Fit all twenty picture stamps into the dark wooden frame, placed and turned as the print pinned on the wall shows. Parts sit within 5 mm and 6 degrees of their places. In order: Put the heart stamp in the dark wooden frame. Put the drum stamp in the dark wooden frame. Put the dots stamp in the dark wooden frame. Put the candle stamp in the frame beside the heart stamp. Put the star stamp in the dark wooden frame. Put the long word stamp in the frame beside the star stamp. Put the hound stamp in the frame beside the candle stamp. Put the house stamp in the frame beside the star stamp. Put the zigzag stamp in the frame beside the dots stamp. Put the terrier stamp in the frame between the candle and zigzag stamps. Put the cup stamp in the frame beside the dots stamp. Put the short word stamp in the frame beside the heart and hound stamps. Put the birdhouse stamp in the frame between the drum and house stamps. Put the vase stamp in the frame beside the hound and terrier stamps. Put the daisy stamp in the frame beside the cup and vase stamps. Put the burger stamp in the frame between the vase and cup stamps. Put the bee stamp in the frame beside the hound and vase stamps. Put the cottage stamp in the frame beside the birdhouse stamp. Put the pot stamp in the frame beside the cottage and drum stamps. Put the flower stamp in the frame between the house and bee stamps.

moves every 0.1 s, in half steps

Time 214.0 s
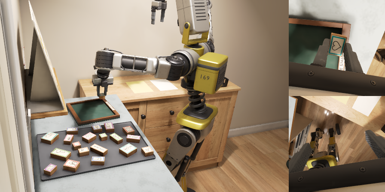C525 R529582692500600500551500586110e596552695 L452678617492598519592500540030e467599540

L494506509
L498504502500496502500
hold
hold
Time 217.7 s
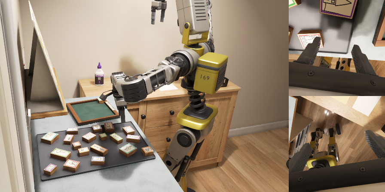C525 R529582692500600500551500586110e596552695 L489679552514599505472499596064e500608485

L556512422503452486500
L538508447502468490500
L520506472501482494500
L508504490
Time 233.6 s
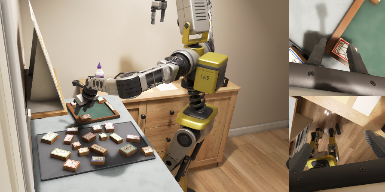C525 R529582692500600500551500586110e596552695 L434676557464589527561500579043e496606487

L552502382488468481500
L552502380490468479500e585526459
L554502381490468479500e583528467
L554502383492470480500
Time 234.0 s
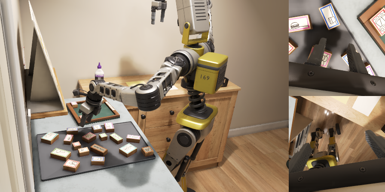C525 R529582692500600500551500586110e596552695 L446677531472595512540500592043e515612477

L552502380492470478500
L552504380492468478500
L552508380494468478500e561510491
L552512382496468479500e557510494
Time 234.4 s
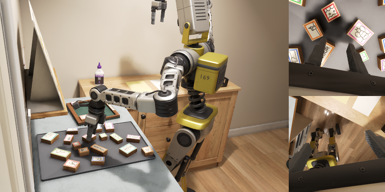C525 R529582692500600500551500586110e596552695 L457677504485599503517500599043e531614474

L548516392498470479500e542506497
L543518403498474481500
L532514429499482487500
L519508457500488492500
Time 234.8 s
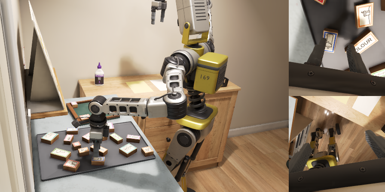C525 R529582692500600500551500586110e596552695 L466681484498600500497500600043e538615473

L508504481
L501502494
hold
L500500500
L500502500
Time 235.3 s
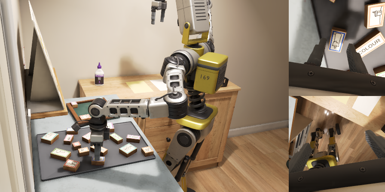C525 R529582692500600500551500586110e596552695 L467681481500600500495500600043e538614473

L502512500
L502522500500498500500
L500524500
L500522498
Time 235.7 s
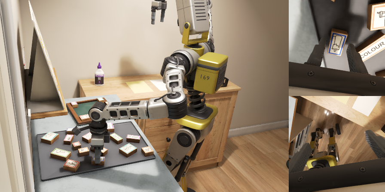C525 R529582692500600500551500586110e596552695 L467686481500600500494500600043e537614473

L500514500e502506500
Le504508501
hold
L500498500500500500478
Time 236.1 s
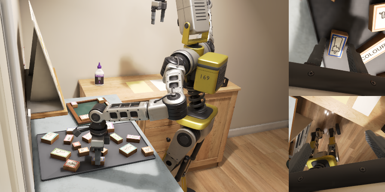C525 R529582692500600500551500586110e596552695 L468687481500600500494500600043e537615473

hold
hold
hold
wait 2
L500484500
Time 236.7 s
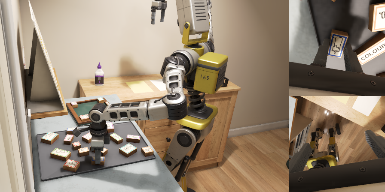C525 R529582692500600500551500586110e596552695 L468687481500600500494500600030e538615473

L500466500
L499462506500504500500
L496466518500510500500
L490474545500526500500
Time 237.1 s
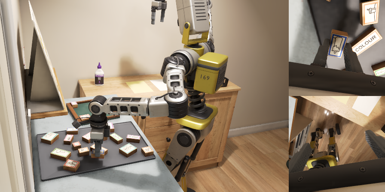C525 R529582692500600500551500586110e596552695 L467679484500600500500500600030e538614473

L484482574500544500500e469496502
L477490606500560500500e450496504
L473496625500572500500e431492508
L471500633500578500500e415490514
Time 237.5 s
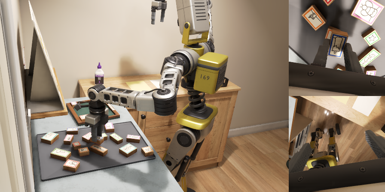C525 R529582692500600500551500586110e596552695 L462677508500600500547500588030e528612474

L471500635500580500500
L473500635500580500500
L473500635502578500500
L471500635502578500500
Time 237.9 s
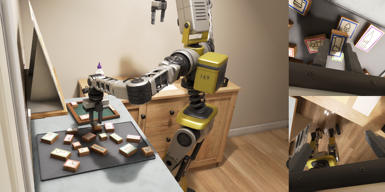C525 R529582692500600500551500586110e597552695 L456677538500600500589500545030e504608482

L471500635500578498500
L471500635500580500500
L473500635502580500500
L472498637502578500500e417484611
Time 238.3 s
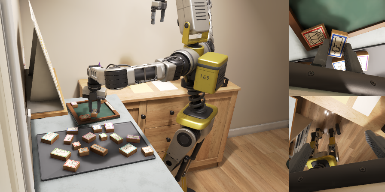C525 R529582692500600500551500586110e597552695 L450677568500600500599500485030e481604502

L471498635500578500500e430482616
L471498635502580500500
L471500633502578500500
L475502626502574500500
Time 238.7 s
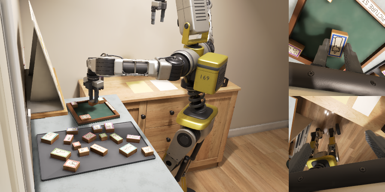C525 R529582692500600500551500586110e596552694 L444677598501600500574499432030e468602529

L478504614500566502500
L482508582500548502500
L489508549502530500500
L494506519502514500500
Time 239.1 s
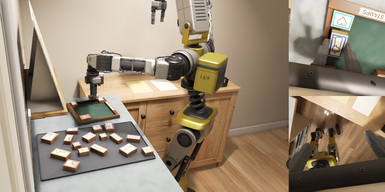C525 R529582692500600500551500586110e596552694 L441679614500600500548500412030e466605548

hold
L500502500
L500500500500500500500
L500500500
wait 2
L498502500
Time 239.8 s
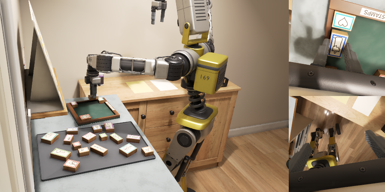C525 R529582692500600500551500586110e596552694 L441679614500600500548500412030e466605549

L498506500
L498512500
L500518500
L500522502
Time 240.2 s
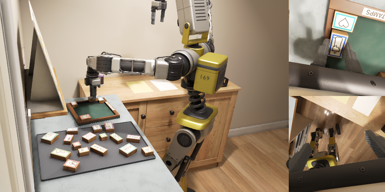C525 R529582692500600500551500586110e596552694 L441682614500600500548500412030e466606549

L500524502
L500518502
L500510500
L500504500
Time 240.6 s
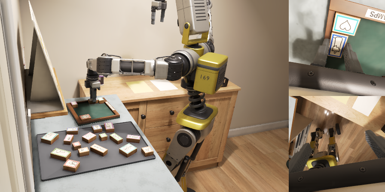C525 R529582692500600500551500586110e596552694 L441685614500600500548500412030e466608550

hold
hold
L500500500500500500510
L500500500500500500509
hold
